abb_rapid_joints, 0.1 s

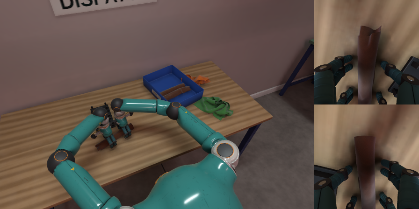R joints 108 26 -68 60 84 -93 -132, 590 9 17, 1 -1 -100, -99 -15 0, 66, tips 0 -42 145, 12 41 147, -12 40 146. L joints 116 48 -91 80 -77 78 63, 576 109 17, 0 0 -100, 99 15 0, 65, tips 0 41 145, 12 -41 147, -12 -40 147. Torso joints 410. Base. Camera -94 229 977, 57 -39 -72, -56 -83 1
T_ROB_R: MoveAbsJ [108.1,25.9,-67.9,60.2,83.9,-93.3,-131.7], vmax, fine, tool0;
T_ROB_R: g_MoveTo 65.6;
T_ROB_R: Set_thumb [0.0,-42.2,145.1];
T_ROB_R: Set_index [11.5,40.7,146.6];
T_ROB_R: Set_middle [-11.5,40.3,146.4];
T_ROB_L: MoveAbsJ [116.3,48.3,-91.3,79.8,-77.4,78.5,63.0], vmax, fine, tool0;
T_ROB_L: g_MoveTo 64.9;
T_ROB_L: Set_thumb [0.0,41.5,145.3];
T_ROB_L: Set_index [11.5,-40.7,146.7];
T_ROB_L: Set_middle [-11.5,-40.3,146.9];
Set_torso [409.7];
Set_base [0.0,0.0,0.0];

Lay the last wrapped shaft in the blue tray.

T_ROB_R: g_MoveTo 42.2;
T_ROB_R: Set_thumb [0.0,-29.6,145.2];
T_ROB_R: Set_index [11.5,28.3,146.6];
T_ROB_R: Set_middle [-11.5,27.9,146.4];
T_ROB_L: g_MoveTo 41.5;
T_ROB_L: Set_thumb [0.0,28.9,145.3];
T_ROB_L: Set_index [11.5,-28.3,146.8];
T_ROB_L: Set_middle [-11.5,-28.0,146.9];
Set_base [0.0,-0.2,0.0];
